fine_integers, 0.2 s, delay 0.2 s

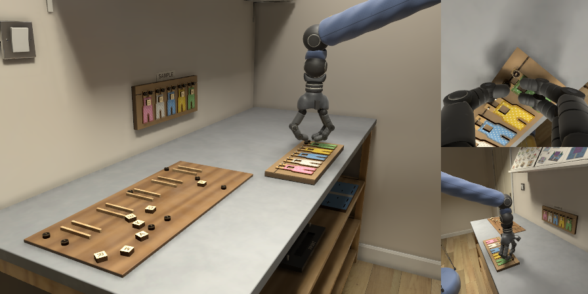R 734 -769 37, 0 0 -100, -79 -61 0, 16, tips 0 -20 159, 15 18 160, -15 18 160. Base. Camera 283 590 418, 50 -82 -28, -85 -52 1
73410,-76895,3700,28167,-13851,-35,1553,0,-2000,15865,1517,1824,16007,-1517,1782,16019,0,0,0

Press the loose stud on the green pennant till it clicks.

73264,-77083,2391,28159,-13838,-35,1541,0,-1962,15871,1517,1838,15997,-1517,1808,16011,0,0,-5
